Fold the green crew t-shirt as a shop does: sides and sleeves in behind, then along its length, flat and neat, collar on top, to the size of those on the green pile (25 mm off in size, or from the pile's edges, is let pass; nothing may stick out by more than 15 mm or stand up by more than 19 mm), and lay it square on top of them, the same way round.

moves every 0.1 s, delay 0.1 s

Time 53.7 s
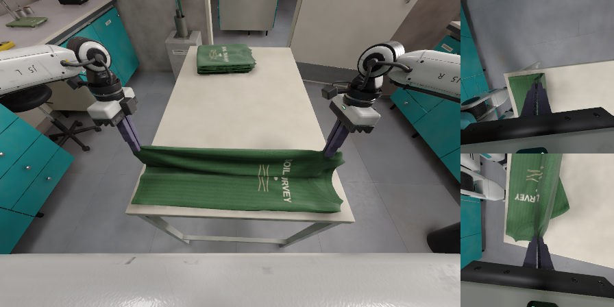C555 R577610325499598480505520598005e617533277 L424611332499598480505520598004e385532284 E500555

R500509513 L501509513
R500508514 L501508515
R501507515500500500500 L500506516500500500500
R501506515499500500500 L500506516
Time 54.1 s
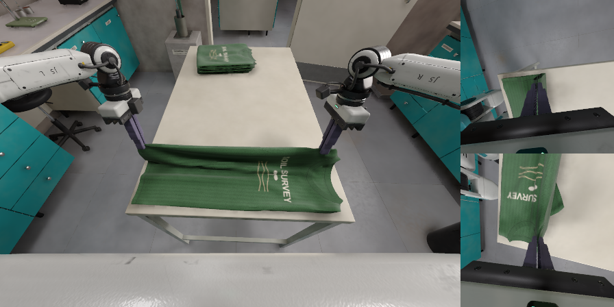C555 R577614331499598479505521598005e612535281 L424614338499598478505522597004e391534289 E500555

R500507515 L500507515499500500500
R500508515 L501508514
R501509514500500500500 L501509513
R501510512499500500500 L500510512500500501500
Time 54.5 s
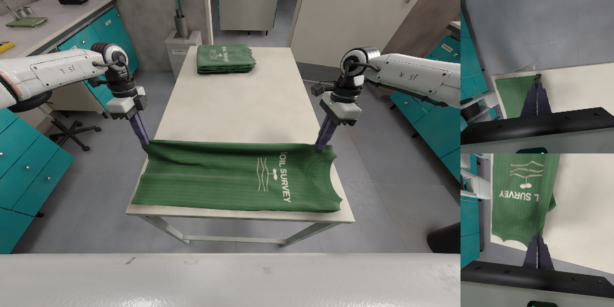C555 R577617338499597477505523597005e607537286 L424618345500597477505523597004e397537293 E500555

R500510512 L500511512
R500511512 L500511512500500500500
R501512511499500500500 L500512512499500500500
R501513511 L501513511
